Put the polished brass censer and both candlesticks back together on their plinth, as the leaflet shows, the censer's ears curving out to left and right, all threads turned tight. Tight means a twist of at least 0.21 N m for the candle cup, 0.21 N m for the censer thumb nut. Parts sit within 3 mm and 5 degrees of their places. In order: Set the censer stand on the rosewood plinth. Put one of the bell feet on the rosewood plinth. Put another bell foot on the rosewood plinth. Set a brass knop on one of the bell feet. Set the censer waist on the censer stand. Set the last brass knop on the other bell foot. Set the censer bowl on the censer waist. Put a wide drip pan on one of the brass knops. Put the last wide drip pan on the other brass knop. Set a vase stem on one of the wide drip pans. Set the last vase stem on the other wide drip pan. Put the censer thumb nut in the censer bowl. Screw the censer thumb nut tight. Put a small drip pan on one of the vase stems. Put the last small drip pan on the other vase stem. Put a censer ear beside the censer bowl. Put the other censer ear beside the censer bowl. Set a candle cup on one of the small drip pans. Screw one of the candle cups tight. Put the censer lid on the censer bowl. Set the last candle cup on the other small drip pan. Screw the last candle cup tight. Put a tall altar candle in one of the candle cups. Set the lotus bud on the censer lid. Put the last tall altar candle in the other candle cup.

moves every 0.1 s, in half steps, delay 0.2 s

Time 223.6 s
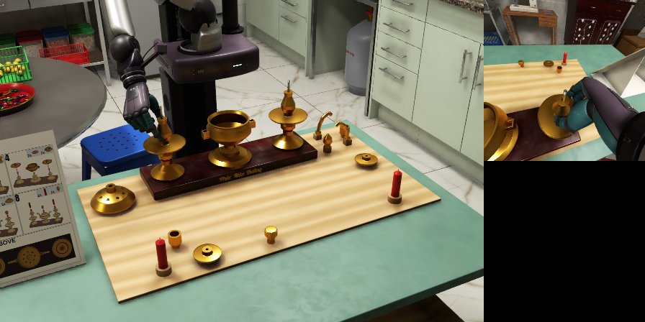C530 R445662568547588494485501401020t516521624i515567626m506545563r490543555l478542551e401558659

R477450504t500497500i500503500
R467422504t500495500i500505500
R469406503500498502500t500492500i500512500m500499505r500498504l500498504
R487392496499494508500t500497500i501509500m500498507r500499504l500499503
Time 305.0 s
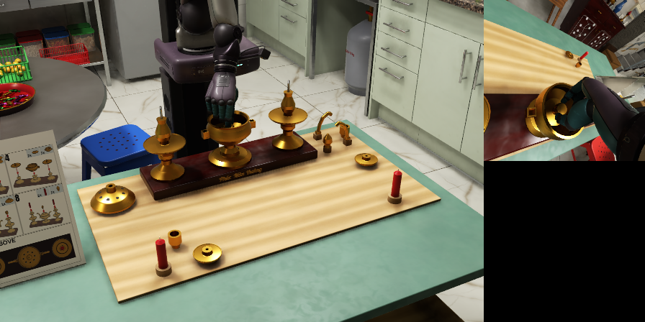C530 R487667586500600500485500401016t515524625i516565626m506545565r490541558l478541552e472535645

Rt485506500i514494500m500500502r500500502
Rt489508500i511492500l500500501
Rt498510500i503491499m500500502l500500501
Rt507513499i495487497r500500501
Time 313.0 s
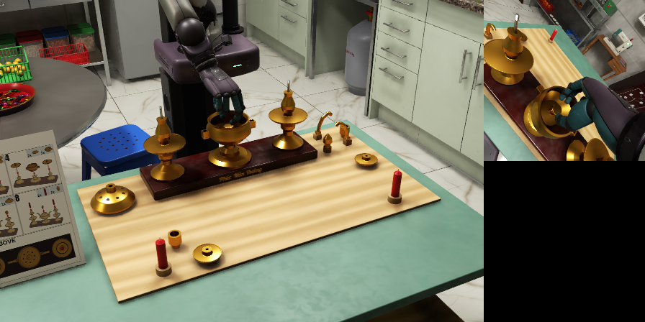C530 R487664587500600500571500429027t515526624i524568625m506568625r490540566l479539559e426544644

R500520502
Rm500501501
hold
R502502500502500502500m500503501
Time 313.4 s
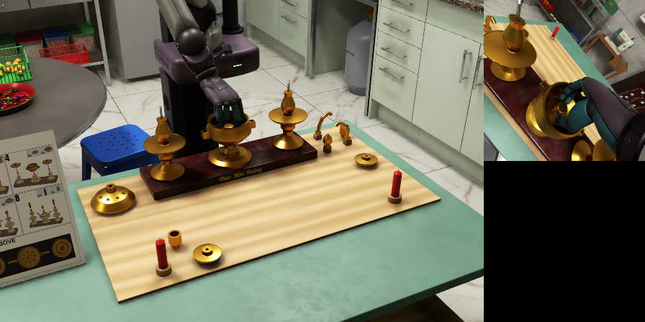C530 R487668587500600499571499429030t515524624i524570625m506568625r490540566l479539559e427545640

hold
hold
R500500500
Rm501504501
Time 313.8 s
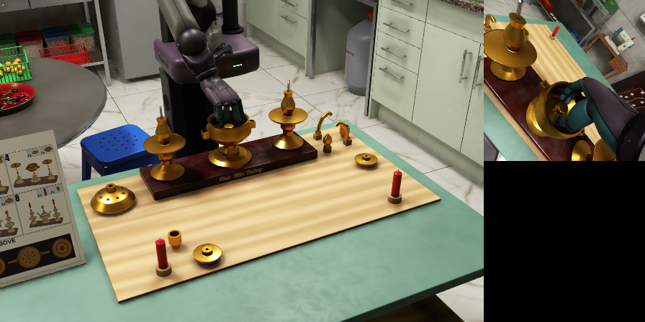C530 R487668587500600500571500429030t515524624i524570625m506568625r490540566l479539559e428545640

Rm501505501
Rt500504500i500496500m500497501
Rm500496500
Rt500504500i500496500m500495500
Rt500504500i500496500m500494499
Rt500499500i500496500m500499500
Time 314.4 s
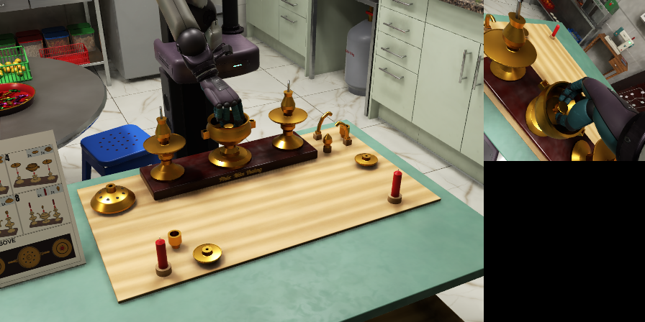C530 R487668587500600500571500429025t515526624i524566625m506565626r490540566l479539559e428545640

Ri500496500
Rt500502500i499500500m500498499
Rt501515496i499494498m499492497r500500498l500500499
R500500502500504500500t502526492i498489496m499487495r500500497l500500497
R500500502500518500500t503525492i499488496m499487495
R502498502500532500500m500487495r500500497
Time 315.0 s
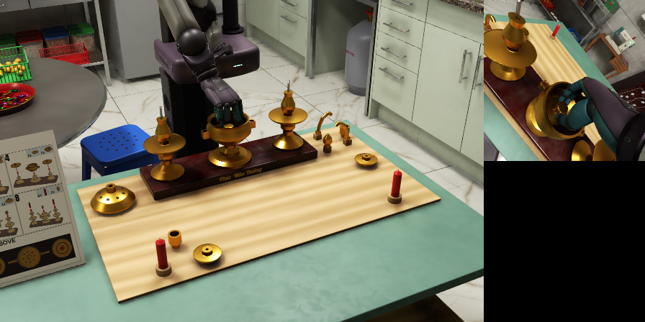C530 R487668587499600500571501429022t515527624i523564625m506564626r490540566l479539559e428545640

R502498500500542500500t503524492r500500497l501501498
R500498500498546500500t504527490i497488496m500485494l501501498e596468507
R500498500498548500500t506531488i497487495m499484492r500500497l501501498
R498498500498548500500t509534486i497486495m498482492r500500497l500500498
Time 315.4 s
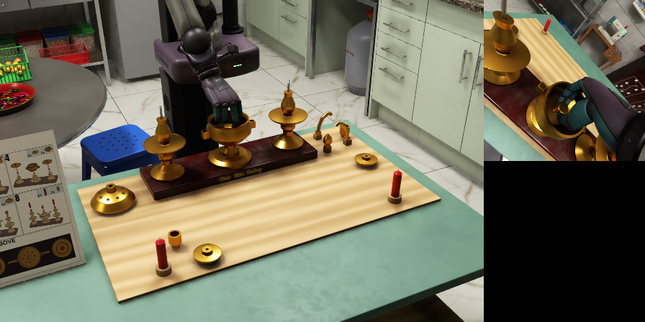C530 R488668587500600501556501417019t512528624i524561625m507564625r490540562l479540556e443539640

R498498500500548500500m498481491l500500498
R496498499500548502500t513534486r500501497l500500498
R496498499500548502500l500501498
R496498499500546502500
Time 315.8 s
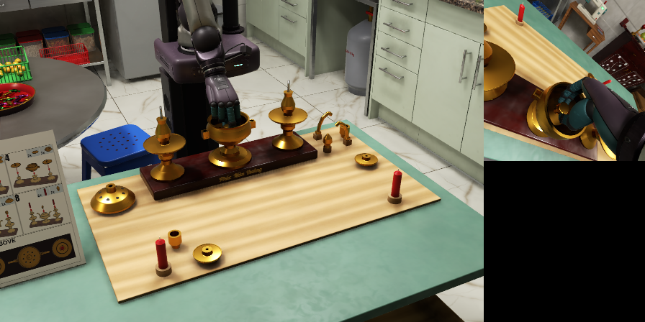C530 R488668587501600500530500405018t508529623i524560624m506564626r490540559l479540553e458536642

R496498499500538500500t516534486r500501499
R496498499500528500500
R496498501500520500500t518534485r499501499l500501499
R496498501500518500500
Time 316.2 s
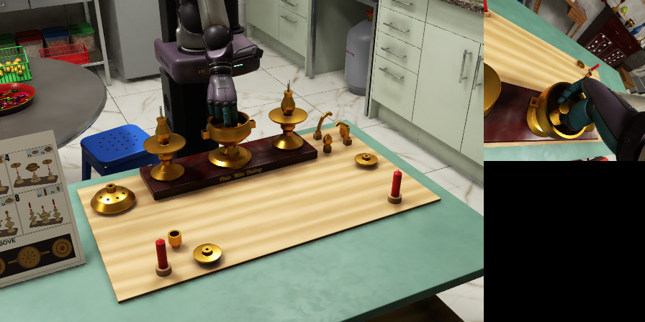C530 R488668587500600500505500400017t507529623i524559624m507564626r490541557l478541552e468535644

R498500502500496500500
Rt519534485m498480490r500502499
hold
Rt519534484i497487494
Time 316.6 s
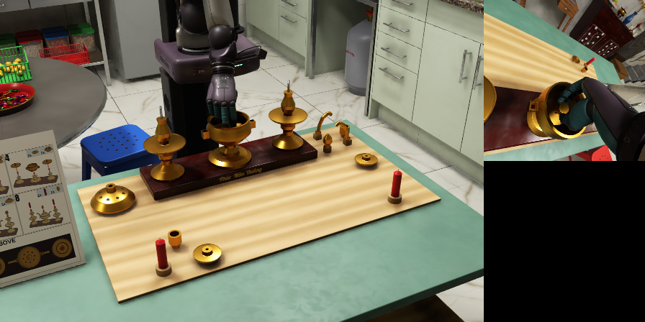C530 R488668587500600500499500400017t507529623i524560624m507564626r490542556l478542551e469535644

Rt519534484i496486494m501482491
Rt512520494i498492497m501490496
Rt500502500i500499500m501499500
R498488500t499498500i500501500m500502500
R498464500t499496500i500504500m500504500
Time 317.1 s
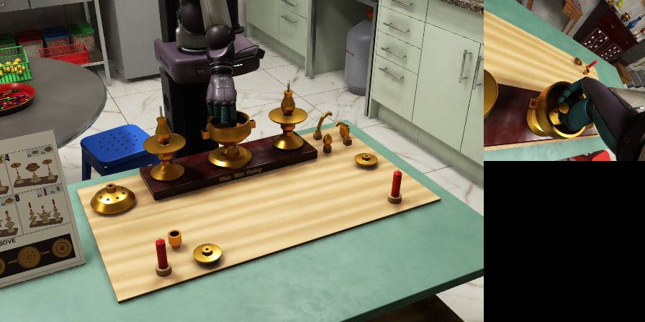C530 R488668587500600500503500400018t510529623i525561625m503563625r490543556l478542551e468535644

R498446498500502500500t501495500i500506500m500506500r500499502l500499501
R499442496t504496500i499507500m502505500r500498505l500498504
R497450491t505498500r500498504l501497504
R498456487m502500500r500498507l501498505
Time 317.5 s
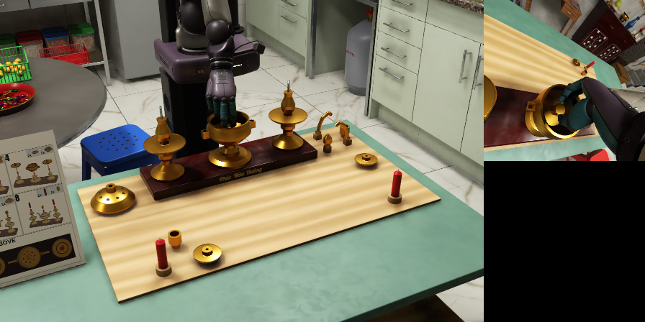C530 R488662587500600500502500400027t509524624i525566625m503568625r490543556l478542551e470532654

R496458487t503501500
R496460475m501500500r500499505
R492464444500498500500t501501501i500500501r500500502l500500502
R489480413r500500502
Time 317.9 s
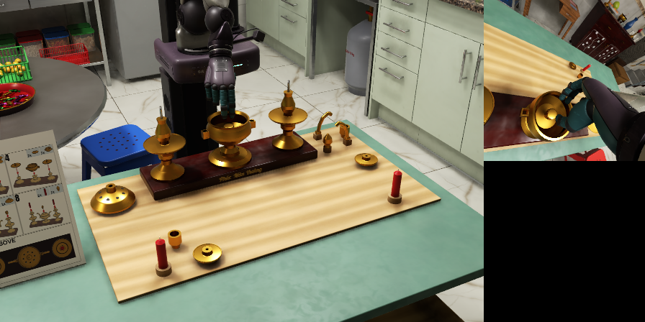C530 R487654584500600500502500400031t514524624i524570625m505569625r490540564l479539557e470531662

R487504392l500500502
R486526386500498500500
R484536383
R484538383498498500500
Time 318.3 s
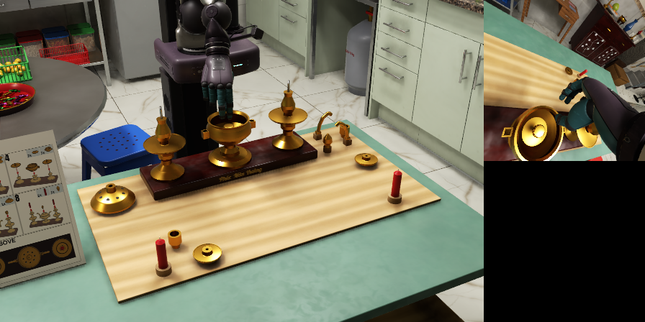C530 R486652569500600501503501400030t515524625i524570626m506569625r490540566l478539559e469534649

R482538383498498500500
R482540383
R482540383e459562401
R484540383498498500500e456570405
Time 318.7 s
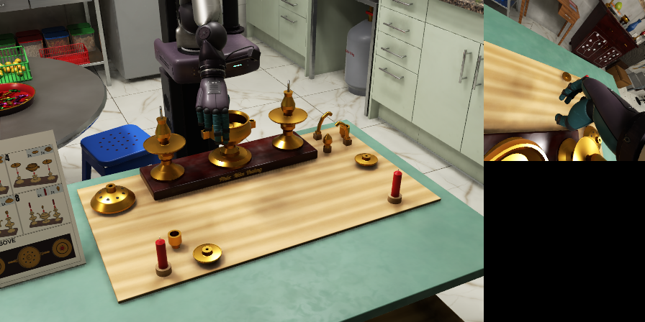C530 R483659548500600501504501400030t515524625i524570626m506570625r490540566l478539559e465542629

R486538384e455576411
R486540386e454584415
R486542386498498500500e457592419
R486546386e461600422
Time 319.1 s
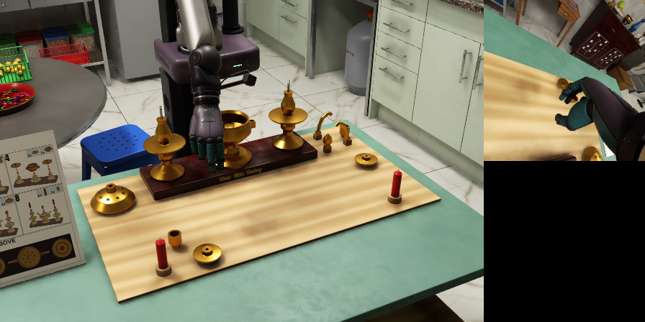C530 R481667526500600500505500400030t515524625i524570626m506570625r490540566l478539559e455555613

R485550388e469610425
R487554390e476618431
R488554394498498502500e485624436
R490554407e495620446
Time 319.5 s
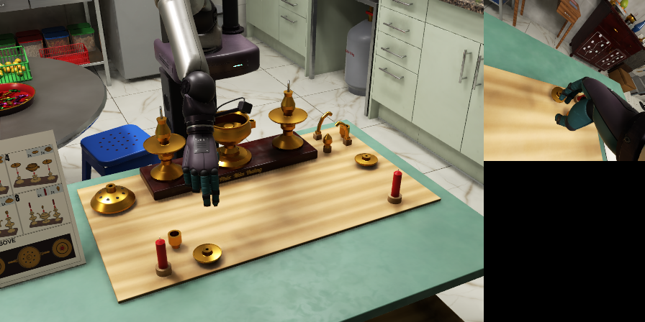C530 R478675506501600501506500400030t515524625i524570626m506570625r490540566l478539559e448574599

R493552438e503594462
R498544467e506564477
R502524490e506532487
Re505512495
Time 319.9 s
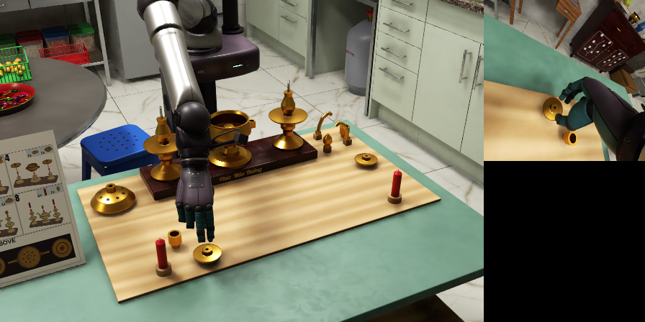C530 R476685490500600500507500400030t515524625i524570626m506570625r490540566l478539559e447592592

R502500502500500500500
hold
hold
hold
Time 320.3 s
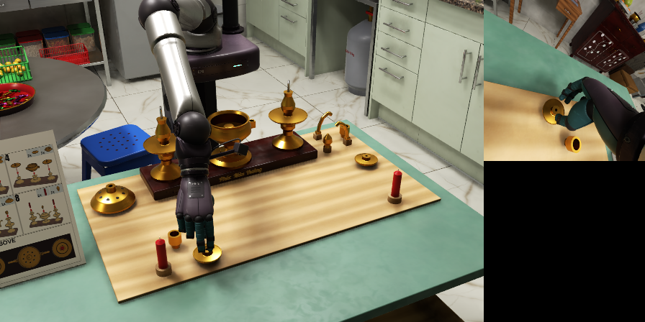C530 R476687490500600500507500400030t515524625i524570626m506570625r490540566l478539559e447593592

hold
hold
hold
R502496502
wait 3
R499514504t500505500i500495500m500497500
R499530504t500506500i500494500m500495500
